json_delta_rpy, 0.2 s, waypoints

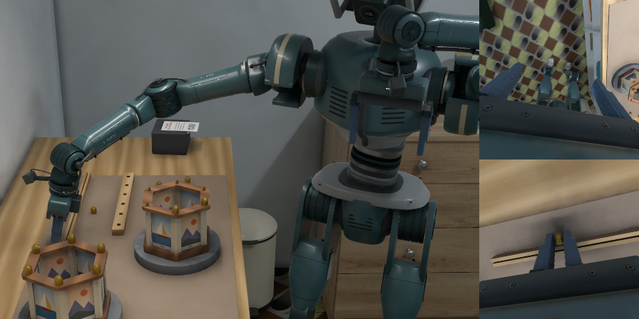R 449 -654 39, 9 -19 -98, -90 -43 0, 15. L 487 113 439, 0 0 -100, 0 -100 0, 110. Base. Camera 1663 298 934, -84 -33 -42, -38 93 2

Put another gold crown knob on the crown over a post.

{"right": {"position": {"x": 3.1, "y": 16.2, "z": 39.7}, "grip": 0.00}, "left": {"position": {"x": -0.2, "y": 0.2, "z": 0.1}}, "base": {"forward": 0.1, "left": 0.1, "turn_left": 0.0}}
